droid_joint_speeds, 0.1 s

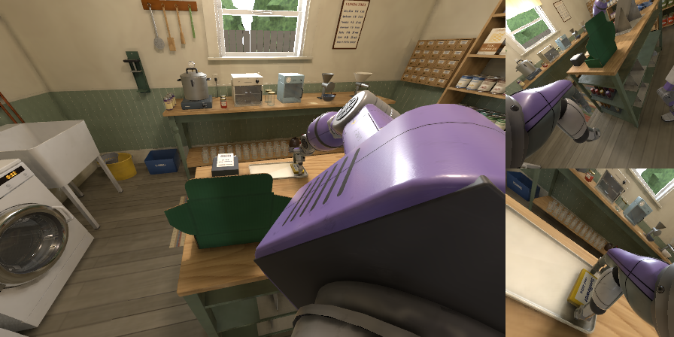R joints -41 103 0 53 122 -15 18, 332 -768 903, -7 -5 -100, 64 -77 0, 52, tips 15 1 125, 15 92 125, 6 43 75, -10 40 66. L joints 67 50 -30 88 99 -92 -54, 478 239 1036, -5 -9 -99, -16 98 -8, 22, tips 15 -21 124, 15 -73 125, 7 -43 74, -10 -40 66. Torso joints 482. Base. Head -54 36. Camera 111 -71 1389, 47 -66 -58, -81 -58 0

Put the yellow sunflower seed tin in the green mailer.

[-0.24, 0.11, 0.03, -0.01, 0.07, 0.08, 0.18, 0.46, 0.000, 0.000, 0.000, 0.000, 0.000, 0.000, 0.000, 0.000, 0.000, 0.000, 0.000, 0.000, 0.00, 0.00, 0.00, -0.01, 0.00, 0.00, -0.01, 0.77, 0.000, 0.000, 0.000, 0.000, 0.000, 0.000, 0.000, 0.000, 0.000, 0.000, 0.000, 0.000, 0.000, 0.000, 0.000, 0.00, 0.00, 0.00]
